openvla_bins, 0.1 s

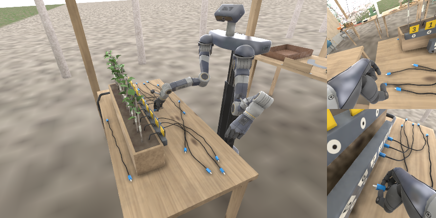R -65 22 1457, -18 97 17, -35 -22 91, 4, tips 18 33 106, 19 58 107, 6 45 62, -10 43 56, -22 42 51. L 347 137 924, -16 69 71, 73 -40 55, 16, tips 17 -25 107, 17 -68 107, 7 -44 74, -10 -40 66, -21 -39 59. Base. Camera 854, -5 -84 -55

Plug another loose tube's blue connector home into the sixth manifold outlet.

128 128 128 128 128 128 0 128 128 128 128 128 128 128 128 128 128 128 128 128 128 128 128 128 128 128 128 128 42 128 128 128 128 128 128 128 128 128 128 128 128 128 128 128 128 128 128
